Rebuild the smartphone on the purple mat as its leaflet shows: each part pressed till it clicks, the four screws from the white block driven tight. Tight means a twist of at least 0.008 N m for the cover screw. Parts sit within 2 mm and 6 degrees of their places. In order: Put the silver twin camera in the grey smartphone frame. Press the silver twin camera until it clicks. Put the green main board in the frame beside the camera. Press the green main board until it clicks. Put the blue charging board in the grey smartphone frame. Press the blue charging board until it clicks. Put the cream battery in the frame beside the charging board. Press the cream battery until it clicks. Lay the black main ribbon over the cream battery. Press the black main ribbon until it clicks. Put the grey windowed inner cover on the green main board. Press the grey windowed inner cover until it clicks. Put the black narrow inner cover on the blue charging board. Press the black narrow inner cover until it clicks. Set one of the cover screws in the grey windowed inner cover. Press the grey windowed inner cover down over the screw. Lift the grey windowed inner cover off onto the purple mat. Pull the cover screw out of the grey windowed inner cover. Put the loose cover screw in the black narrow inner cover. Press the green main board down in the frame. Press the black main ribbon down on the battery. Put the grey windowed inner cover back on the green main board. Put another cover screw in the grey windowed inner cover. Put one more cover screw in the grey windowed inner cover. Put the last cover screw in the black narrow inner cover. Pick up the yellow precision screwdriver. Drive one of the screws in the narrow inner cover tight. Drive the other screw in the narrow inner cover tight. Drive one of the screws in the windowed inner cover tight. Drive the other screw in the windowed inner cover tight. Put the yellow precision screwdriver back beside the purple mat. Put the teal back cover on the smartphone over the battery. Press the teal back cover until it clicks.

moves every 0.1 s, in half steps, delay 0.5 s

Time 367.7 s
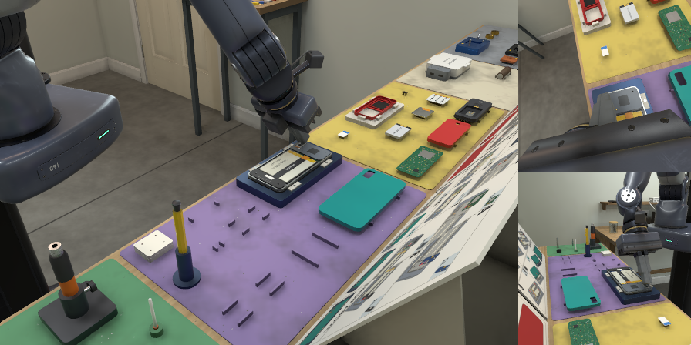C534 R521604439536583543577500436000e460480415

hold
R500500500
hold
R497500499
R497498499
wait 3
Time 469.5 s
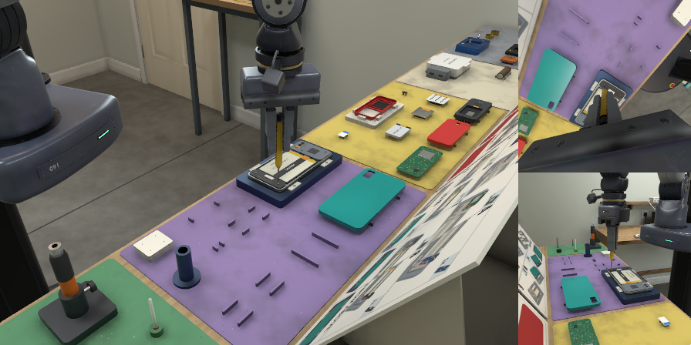C534 R508590405500600500404500472011e449471412

R499498498500496500500
hold
hold
R498500501
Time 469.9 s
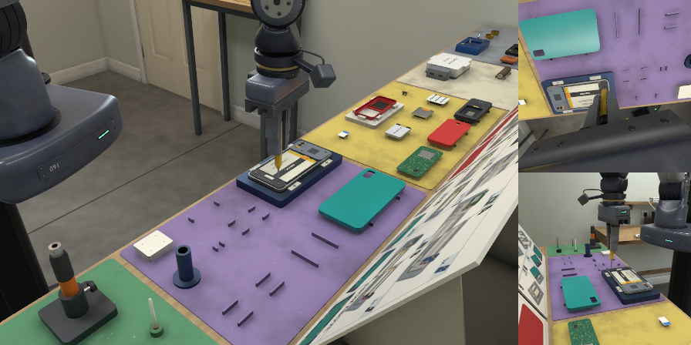C534 R507590405500600500453500412011e449470412

R498502501
hold
R497500499
hold
hold
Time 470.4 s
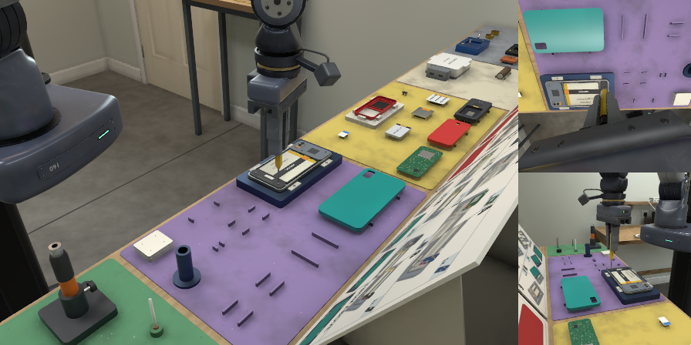C534 R507590405500600500457500410011e449470412

R498500501500548500500
R498502501500598500500
R500502500500612500500
R500502500500612500500
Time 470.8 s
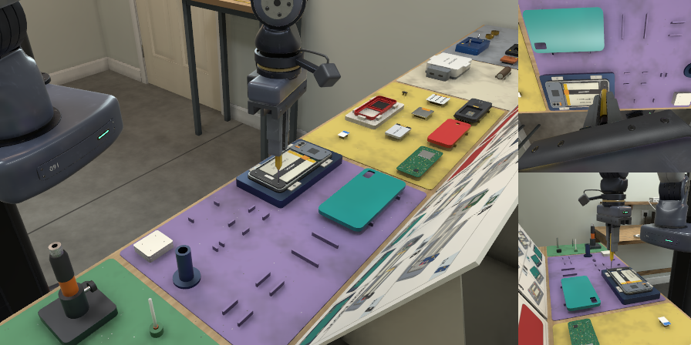C534 R507590405500600500457500410011e449471412

R500502500500614500500
R499502498500616500500
R499502498500614500500
R499502498500614500500
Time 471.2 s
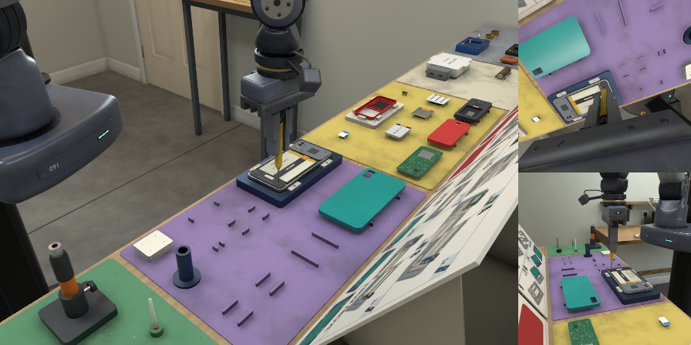C534 R507591405500600500420500439011e449471412

R499502498500616500500
R499502496500616500500
R499502496500614500500
R499500496500614500500
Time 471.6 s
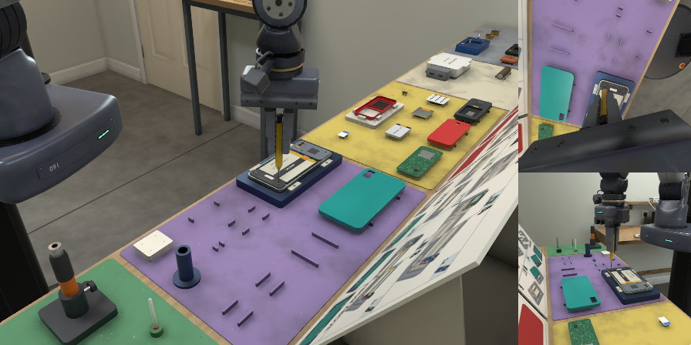C534 R508591405500600500402500522011e449471412

R497500497500616500500
R497502497500614500500
R497502497500616500500
R497500497500616500500
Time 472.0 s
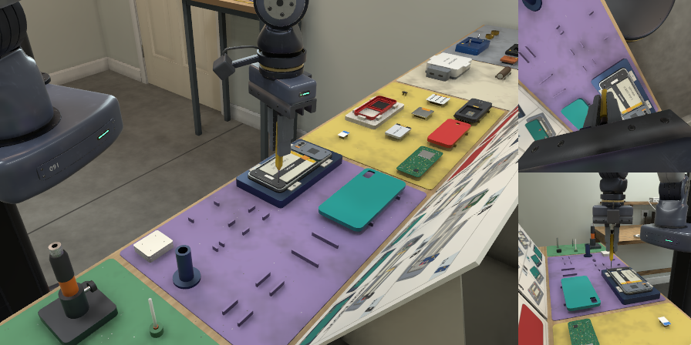C534 R508591405500600500455500589011e450471412

R497500497500614500500
R496502499500614500500
R496500499499614498500
R496500499499616498500
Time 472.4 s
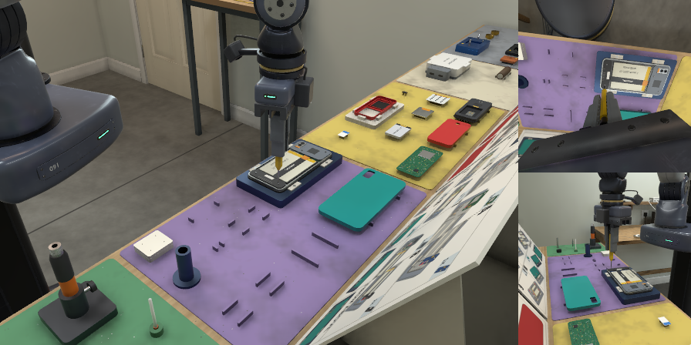C534 R508591405500600500540500592011e450471412

R496500499500614500500
R496500501500616500500
R498500501500616500500
R498500501500614500500
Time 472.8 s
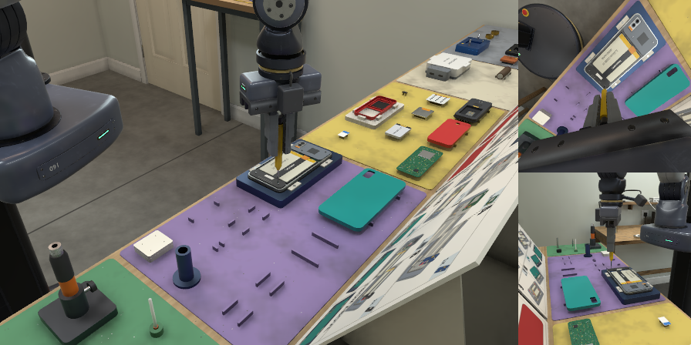C534 R508591404500600500596500527011e450471412

R498500501500614500500
R498500501499606498500
R498500501499566498500
R498500501500524500500
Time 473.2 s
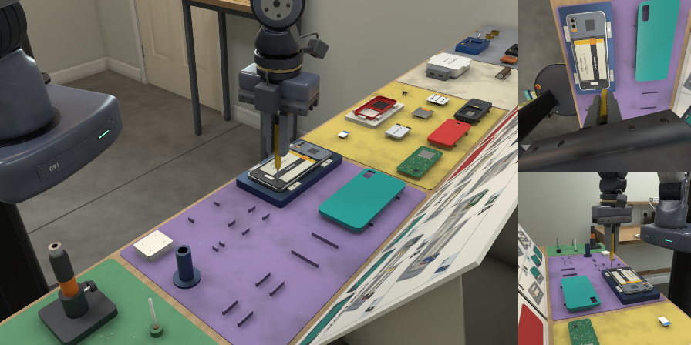C534 R507591405500600500582500443011e449471412

hold
hold
hold
R497498499
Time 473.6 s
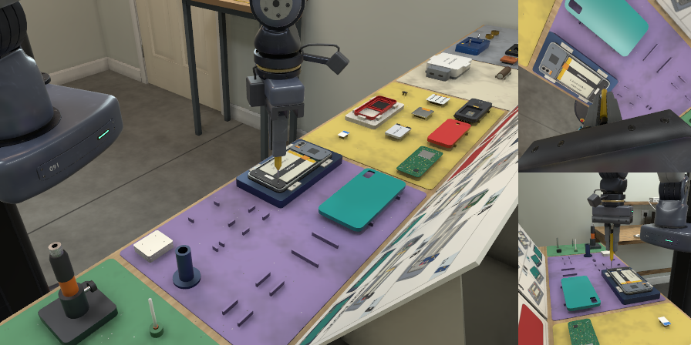C534 R507591405500600500516500401011e449471412

R497496499500492500500
R499496498500452500500
R499498498500408500500
R499498498500388500500
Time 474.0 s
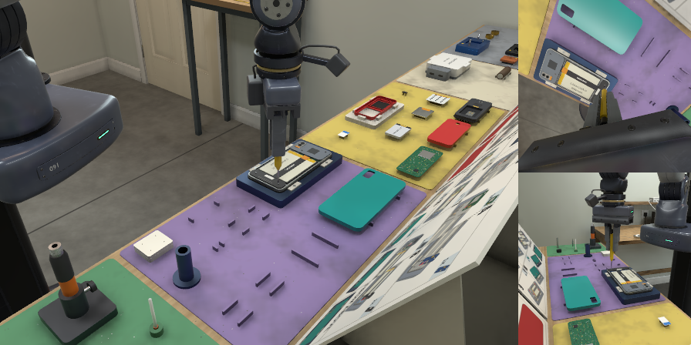C534 R507591405500600500512500401011e449471412

R499498498500386500500
R499498498500386500500
R499500498500388500500
R499498498500386500500
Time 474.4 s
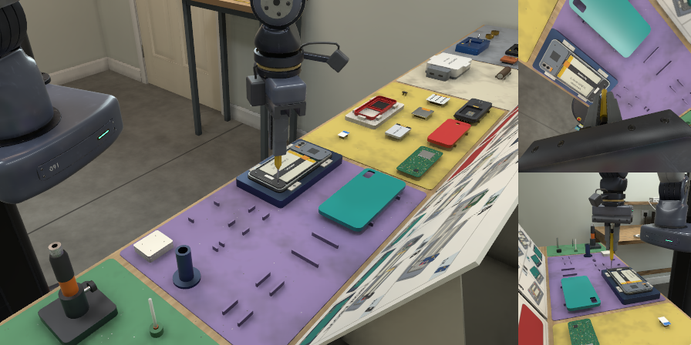C534 R507590405500600500538500407011e449470412

R499498498500386500500
R500498500500384500500
R500500500500384500500
R500500500501384502500
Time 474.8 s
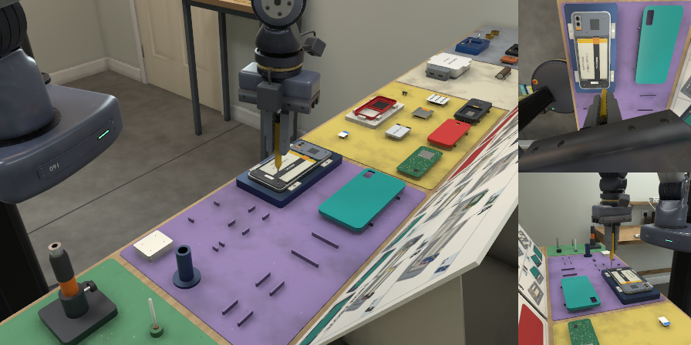C534 R507590404500600500595500469011e449471412

R500498500501386502500
R501498502500386500500
R501498502500388500500
R498498501500386500500
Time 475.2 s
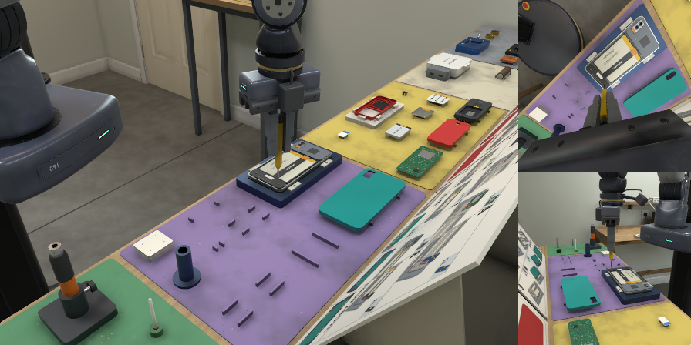C534 R508590404500600500584500554011e449471412

R498498501500386500500
R498498501500384500500
R496498501500384500500
R496498501500386500500
